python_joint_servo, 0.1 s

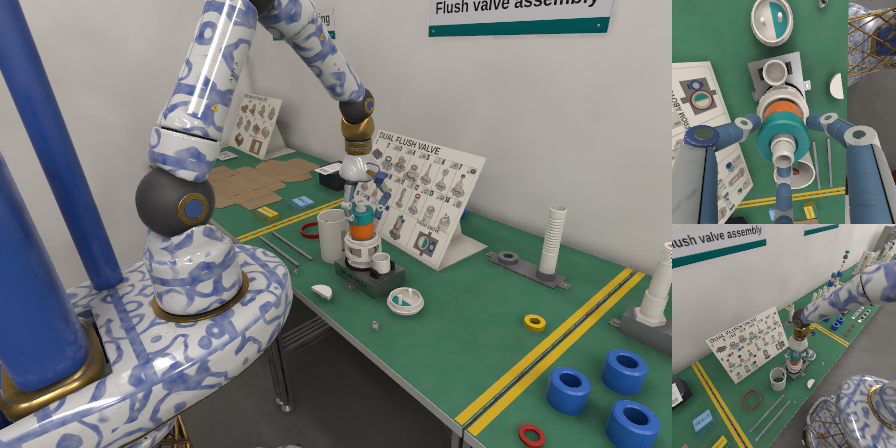R joints -9 27 0 112 0 42 -129, 474 70 178, -1 0 -100, -74 67 1, 59, tips 0 -38 147, 32 18 147, -33 19 146. Torso joints 586. Base. Camera -74 -606 593, 51 73 -45, 79 -60 -8
arm.servo_j([-0.161, 0.468, 0.005, 1.961, 0.002, 0.726, -2.245])
arm.gripper.move(0.059)
arm.move_thumb(0.000, -0.038, 0.147)
arm.move_index(0.032, 0.018, 0.147)
arm.move_middle(-0.033, 0.019, 0.146)
torso.move(0.586)
base.move(0.000, 0.000, 0.000)

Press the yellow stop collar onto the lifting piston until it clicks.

arm.servo_j([-0.161, 0.466, 0.005, 1.960, 0.002, 0.729, -2.245])
arm.gripper.move(0.062)
arm.move_index(0.034, 0.020, 0.147)
arm.move_middle(-0.034, 0.019, 0.146)
